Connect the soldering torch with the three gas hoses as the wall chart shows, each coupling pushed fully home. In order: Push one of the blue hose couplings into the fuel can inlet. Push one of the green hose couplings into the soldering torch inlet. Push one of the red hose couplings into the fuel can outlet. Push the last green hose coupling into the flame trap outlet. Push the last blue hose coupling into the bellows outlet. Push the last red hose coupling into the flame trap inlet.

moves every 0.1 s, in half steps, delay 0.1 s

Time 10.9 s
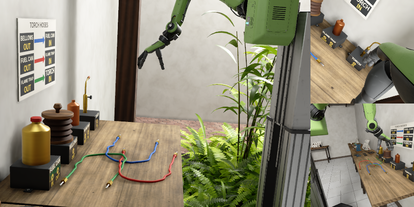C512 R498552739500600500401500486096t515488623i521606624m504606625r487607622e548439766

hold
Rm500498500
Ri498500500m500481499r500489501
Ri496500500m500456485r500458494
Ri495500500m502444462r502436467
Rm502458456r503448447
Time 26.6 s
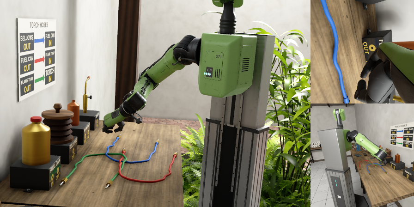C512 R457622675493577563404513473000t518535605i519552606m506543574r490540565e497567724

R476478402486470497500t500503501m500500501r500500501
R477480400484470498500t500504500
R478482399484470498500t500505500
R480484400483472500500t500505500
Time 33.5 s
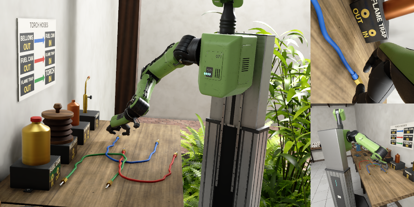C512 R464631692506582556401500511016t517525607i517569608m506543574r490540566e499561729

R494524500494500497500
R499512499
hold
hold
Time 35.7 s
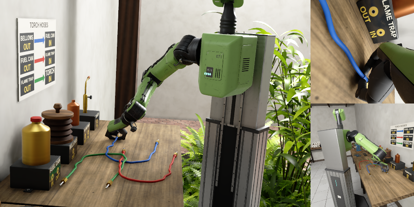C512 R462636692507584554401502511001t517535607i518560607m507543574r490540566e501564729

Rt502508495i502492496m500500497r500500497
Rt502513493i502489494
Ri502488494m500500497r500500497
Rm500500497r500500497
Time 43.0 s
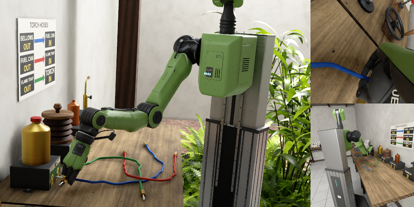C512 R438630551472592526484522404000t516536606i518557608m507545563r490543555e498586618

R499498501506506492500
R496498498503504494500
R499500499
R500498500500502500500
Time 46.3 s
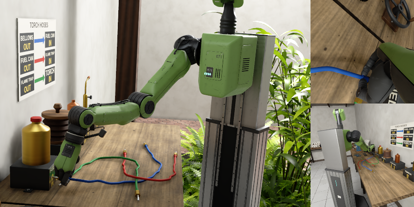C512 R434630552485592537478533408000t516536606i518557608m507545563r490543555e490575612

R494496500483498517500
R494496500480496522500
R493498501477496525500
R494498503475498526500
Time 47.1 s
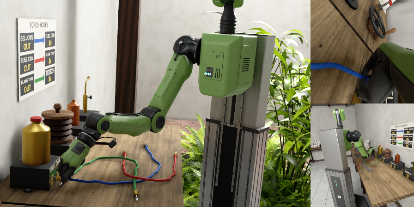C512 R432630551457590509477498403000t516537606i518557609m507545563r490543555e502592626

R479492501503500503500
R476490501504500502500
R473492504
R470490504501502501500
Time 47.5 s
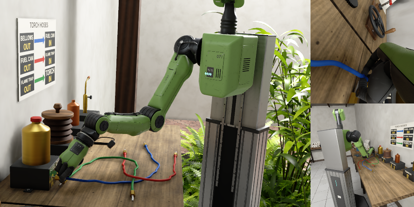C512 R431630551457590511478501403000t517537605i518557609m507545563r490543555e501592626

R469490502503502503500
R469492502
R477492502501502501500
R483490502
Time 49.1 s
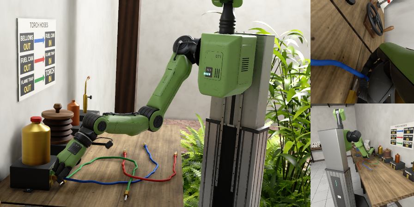C512 R429630551456589509476499403000t516537605i518558609m507544564r490542557e500591626

R500498500499500501500t501488501i499512499m500501507r500498507
R500494503496504498500t501489501m500500502r500499505
R501490504492508497500t500495500i499504500m500499504r500500504
R506484506487512495500t500499500r500500502
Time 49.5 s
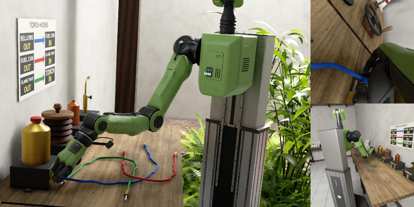C512 R429629551457590509475497403017t517524606i517570607m507544571r490540565e500592626

R508480509483516494500i500499500
R511476512480520491500
R514474517478524488500
R514478523476524487500
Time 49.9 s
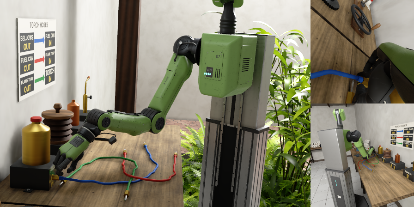C512 R431625553462593502462486409017t517524606i517569607m507543575r490540566e502594630

R513480529476524487500
R512484533479526487500
R512488538481526485500
R512490541481526485500
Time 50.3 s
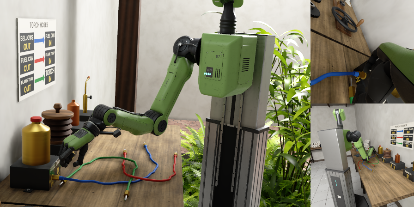C512 R434621559471595492444476421017t517524606i517569607m507543575r490540566e505598637

R512492544481526485500
R513496546482526484500
R513498548482526484500
R512500550482528484500
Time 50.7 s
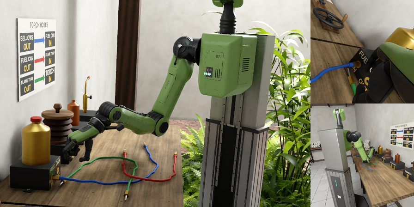C512 R437619568480596483427473437017t517524606i517569607m507543575r490540566e507602647

R512502550482528484500
R512504550483528483500
R510506551483528483500
R512508550486528483500
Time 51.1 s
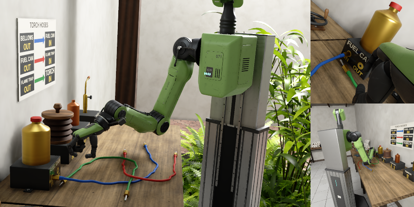C512 R440620579487595473413476457017t517524606i517569607m507543575r490540566e508604658

R510510548486528483500
R509510547486528483500
R509512544486528483500
R508516540486528483500
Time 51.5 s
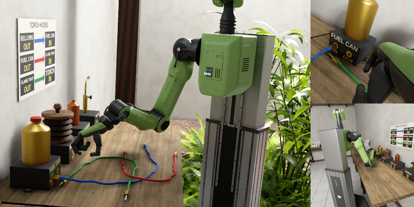C512 R443622589493593465404485478017t517524606i517569607m507543575r490540566e509604669

R506518533486528483500
R504518524486526483500
R502516517488522487500
R503512511490518490500
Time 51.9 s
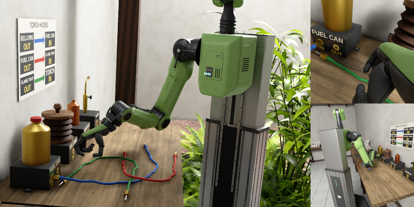C512 R444625595497590456400496499017t517524606i517569607m507543575r490540566e510603677

R503510506493512493500
R501506501496506496500
R500502500
hold
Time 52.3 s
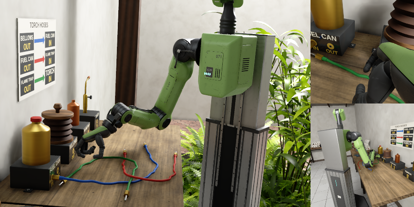C512 R444627596497588452400501507017t517524606i517569607m507543575r490540566e511603678

hold
R482506492
R465516486501500501500
R462532484
R469542488501500499500
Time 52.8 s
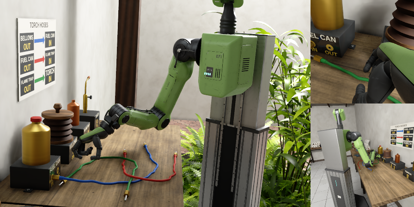C512 R441629594497588452400500507017t517524606i517569607m507543575r490540566e509603676

R483540494503500497500
R493528498
R497514500
hold
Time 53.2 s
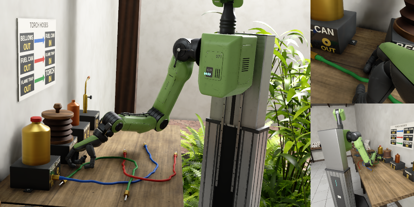C512 R437637593498589454400501507017t517524606i517569607m507543575r490540566e508603672

hold
Rt500505500i500496501
hold
Ri500496500
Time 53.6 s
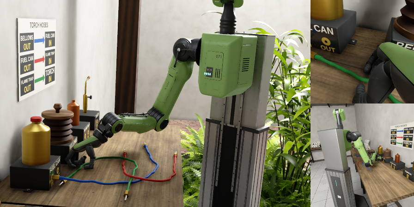C512 R436637593498588453400501507014t517526606i517567608m507543575r490540566e508603672

R501504501i500495500
Rt500502500i500495500
hold
Rt500503500i500495500
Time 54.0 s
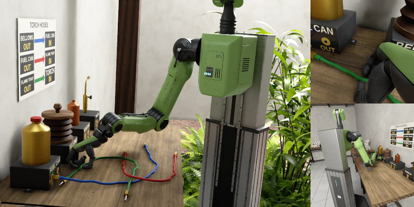C512 R436637593498588453400501507008t517530606i518562608m507543575r490540566e508603672

Rt500503500i500495500
Rt500503500
Rt500503500i501495500
Rt500503500i501495500
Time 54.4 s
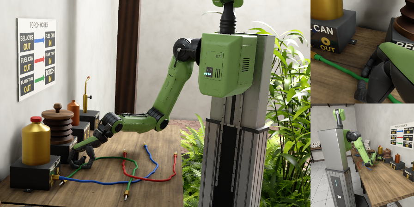C512 R436637593498588453400501507002t518533606i518557608m507543575r490540566e508603672

Rt500503500
Rt499503500i500496500
Rt499504500i500495499
Rt500502500i500497500
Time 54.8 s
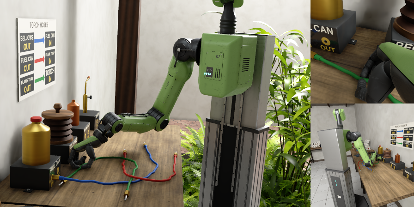C512 R436637593498588453400501507000t518535607i519554608m507543575r490540566e508603672

Rt500505497i501494497m500500499r500500499
Rt501511494i502489493m500500497r500500497
Rt502515491i503486490
Rm500500497r500500497
Rm500500497r500500497
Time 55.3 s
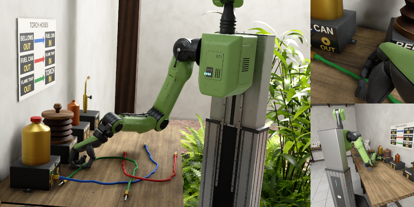C512 R436637593498588453400501507000t518535607i520553608m507543572r490540563e508603672

Rm500500497
Rm500500497r500500497
Rm500500497r500501497
R503498503m500500497
R508490509499500501500m500500497r500501497
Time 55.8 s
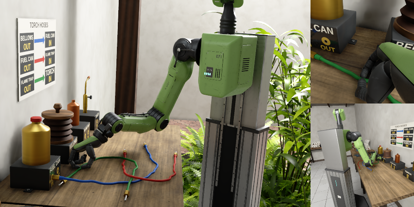C512 R437637593498588453400501507000t518536606i519553608m507543568r490540559e508603672

R518482519497500503500m500500497r500501498
R529480530497498503500t501511494i502490494r500501498
R540482539498498504500t500507496i501493496m500501498r500501499
R548488548500496503500r500501499
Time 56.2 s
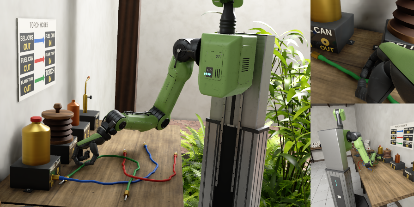C512 R440634596497588452400500506000t518536607i519553608m507544564r490542557e510603678

R552494552503498500500m500501499
R552500552506498497500
R550504546504498496500
R544510541503500494500
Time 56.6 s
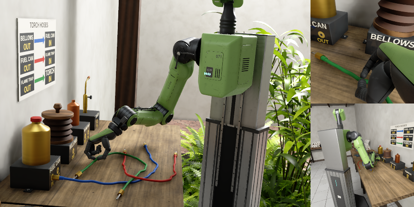C512 R450632607497589454400499504000t518535607i519553608m507545563r490543556e515600693

R535512533503500494500
R525514523503502494500
R517512512
hold
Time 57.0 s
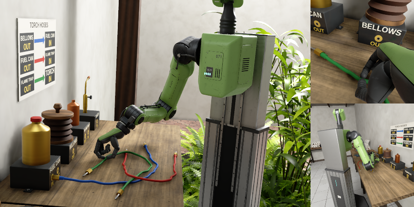C512 R458635615500590456400503505000t518535607i519553608m507545563r490543556e518597701

R503502500501500499500
hold
hold
hold
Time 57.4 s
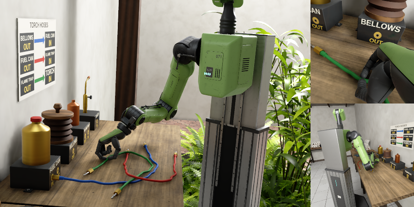C512 R459635616501590456400504505000t518535607i519553608m507545563r490543556e519597701

Rt500505498i501496498m500500501r500500501
Rt499494504i499509503m500499505r500499504
Rt498482507i497524506m499499510r500497507
Rt495477506i496529505m499500508r500499506
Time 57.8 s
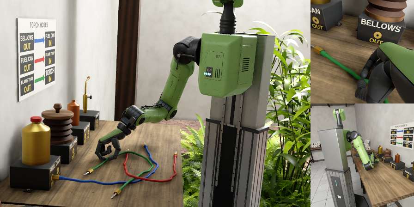C512 R459635616501590456400504505002t517533609i519557610m507544566r490542558e519597701

Rt498482503m500500506r500499506
R500500500500500500500t498490500i498513501m500500503r500500504
Rt501496500i499508501
Rt500498500i499506501
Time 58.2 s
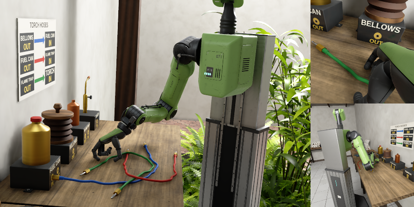C512 R459635615501590456400504505036t514512613i515581614m506544574r490540565e519597701

R500498500t501500500i499505501
R500486500500500500500
R500468500500500503500
R500452500498502504500i500498500
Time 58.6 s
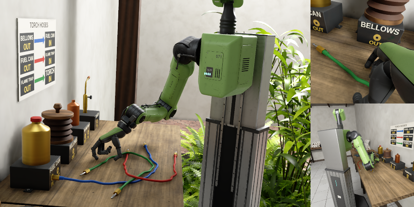C512 R459633615500590456400503505039t515511613i514586615m506544574r490541566e518597702

R500448500498502504500i501497500
R501454499500500506500i501497500
R501468499
Ri500499500
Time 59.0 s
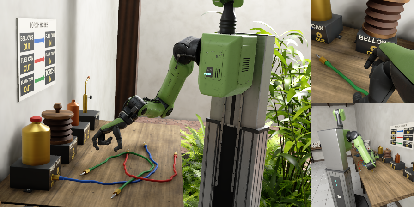C512 R459623615497590456400499506038t515511613i515584615m506544574r490541566e514595703

R500496500
hold
hold
Rt501507493i501492493
Rt502512493i502488493
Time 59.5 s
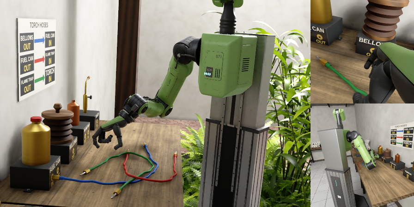C512 R459622615496590456400499506037t515511613i515583614m506544574r490541566e513594703

Ri501489494
Ri501496498
Rt500503499i500498499m500500499
Rt499498500i500498500m500500501
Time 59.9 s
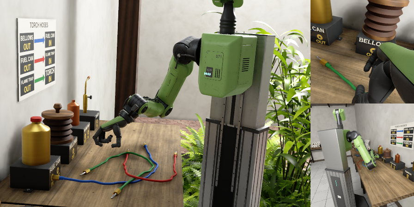C512 R459622615496590456400499506019t517523606i517571607m506544574r490541566e513594703

Rt499500500
Rt500499500i500499500m500500501
Rt501507498i501494498m500500498r500500498
Rt501502500i500499500m500500499r500500501
Rt500504499i500496499m500500499r500500499
Rt500499501i499503501m500500501r500500501
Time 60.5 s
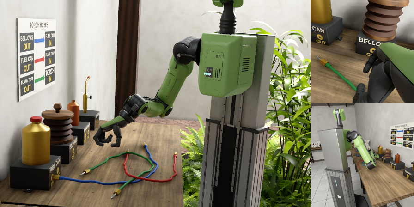C512 R459622615496590456400499506014t517526605i518566606m506543573r490541565e513594703

Rt500499501
hold
hold
B497500503
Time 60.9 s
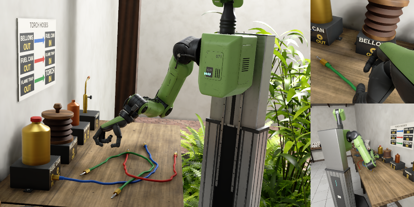C512 R459622615496590456400499506016t517525606i517569607m506543574r490541566e513594703

B487500512
B473499526
B459498545
R506496503 B449497558
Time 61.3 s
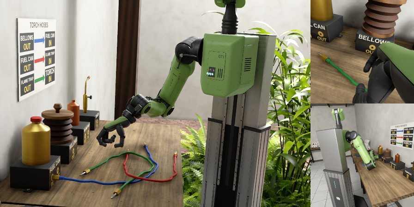C512 R464622617498590456400499503016t517525607i517569607m506543574r490541566e516594706

R503498500 B442495564
B438495567
R499500499 B438494563
B441495559
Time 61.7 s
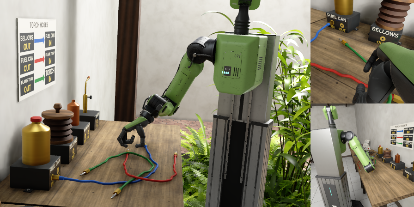C512 R489622619506590456401499484016t517525607i517569607m506543574r490541566e523595716

B448495551
B458496539
R497502497 B471497526
B486497511
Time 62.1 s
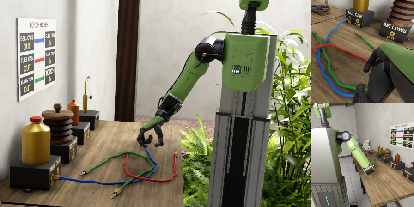C512 R504621622511590457404499473016t517525607i517569607m506543574r490541566e526595722

R499502499 B502497508
B517498520
B528498539
B531499548
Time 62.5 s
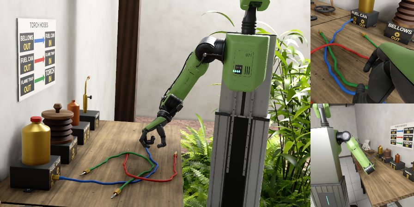C512 R506621616513589457405499469016t517525607i517569607m506543574r490541566e525594720

R500502494 B526499544
B514498528
hold
R501496510
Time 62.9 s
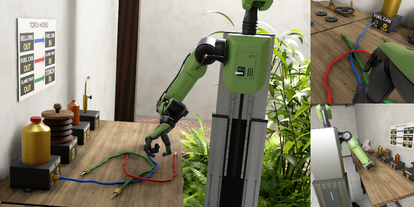C512 R511622597517590460409499460016t517525607i517569607m506543574r490541566e520595701

hold
hold
R499502496500500500500
R500500500
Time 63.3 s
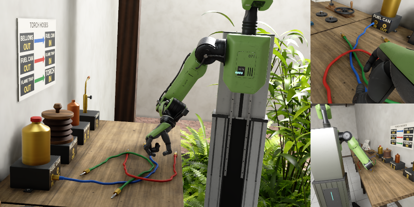C512 R511622598517590459408499460016t517525607i517569607m506543574r490541566e520594701

hold
hold
hold
R480498497500504503500 B500500500
